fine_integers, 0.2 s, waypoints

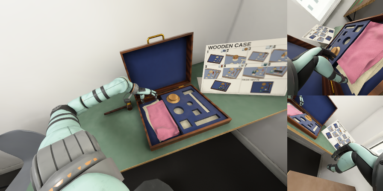R 481 -291 203, 19 17 -97, 74 62 26, 22, tips 13 22 105, 18 57 105, 4 57 105. L 446 383 82, 16 -9 -98, -80 57 -18, 68, tips 12 1 105, 18 -79 105, 3 -79 105. Base. Head 46 33. Camera 183 65 510, 43 60 -67, 70 -69 -18
48074,-29056,20262,12722,27317,3560,2222,1285,2187,10457,1778,5659,10529,359,5679,10528,44618,38328,8163,-13951,26928,-2351,6775,1242,109,10489,1818,-7934,10534,346,-7917,10504,0,0,0,8029,5794

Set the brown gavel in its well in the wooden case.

48066,-29062,20233,12730,27315,3524,2178,1322,2161,10455,1780,5686,10563,357,5709,10547,39054,42537,8416,-14514,26859,-1867,6748,1215,32,10490,1814,-7953,10531,353,-7849,10501,2,-5,-1,8014,5797
